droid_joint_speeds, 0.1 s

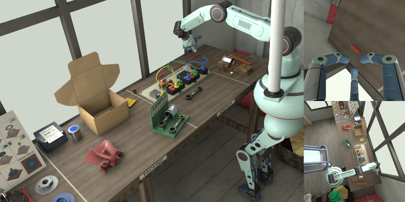R joints -1 63 54 140 -65 113, 656 -132 64, 0 -58 -81, 2 81 -58, 26, tips 0 -21 133, 18 11 133, -19 11 133. Torso joints 300. Base. Camera -496 1326 947, 62 -53 -58, -70 -70 -11

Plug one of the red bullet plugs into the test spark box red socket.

[0.12, 0.16, 0.02, -0.08, 0.20, 0.04, 0.81, 0.000, 0.000, 0.000, 0.000, 0.000, 0.000, 0.000, 0.000, 0.000, 0.000, 0.000, 0.000, 0.00]
